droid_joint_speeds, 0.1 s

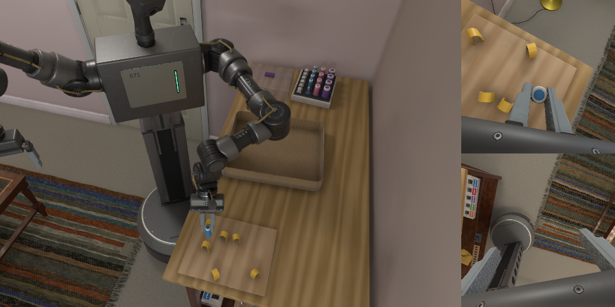R joints -18 139 29 107 -75 44 134, 432 -427 471, 0 0 -100, 0 -100 0, 110. L joints 87 17 -99 100 -67 -32 -27, 593 65 160, 48 -15 -86, -28 -96 1, 20. Torso joints 857. Base. Camera 1153 -28 1194, -63 19 -75, 29 96 1

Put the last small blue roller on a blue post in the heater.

[0.00, -0.01, -0.01, -0.01, 0.00, 0.00, -0.01, 0.00, 0.07, 0.46, -0.09, 0.48, -0.23, -0.15, 0.57, 0.88, 0.001, 0.000, 0.000, 0.00]
